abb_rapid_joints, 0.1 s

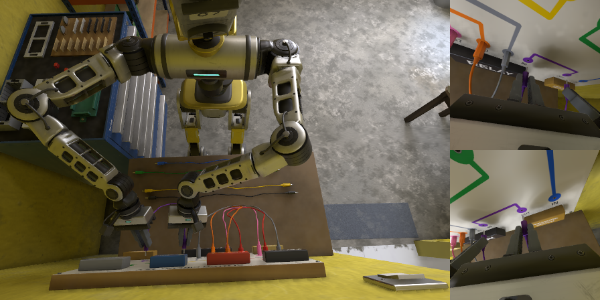R joints 103 47 -123 104 -135 34 -91, 579 -185 199, 70 22 -68, 6 -97 -25, 12. L joints 99 3 -117 85 -131 56 -65, 572 -62 198, 71 -14 -69, 6 -96 26, 12. Torso joints 450. Base. Camera 552 64 952, -36 -1 -93, -2 100 0
T_ROB_R: MoveAbsJ [102.9,47.3,-122.9,103.7,-135.3,34.3,-90.5], vmax, fine, tool0;
T_ROB_R: g_MoveTo 12.2;
T_ROB_L: MoveAbsJ [99.1,2.7,-117.3,84.8,-130.8,55.7,-65.1], vmax, fine, tool0;
T_ROB_L: g_MoveTo 12.2;
Set_torso [449.8];
Set_base [0.0,0.0,0.0];

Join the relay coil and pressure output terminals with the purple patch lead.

T_ROB_R: MoveAbsJ [102.9,46.5,-123.0,102.4,-134.4,33.7,-91.1], vmax, fine, tool0;
T_ROB_R: g_MoveTo 0.4;
T_ROB_L: MoveAbsJ [98.9,2.6,-117.3,83.5,-130.3,54.9,-66.1], vmax, fine, tool0;
T_ROB_L: g_MoveTo 0.4;
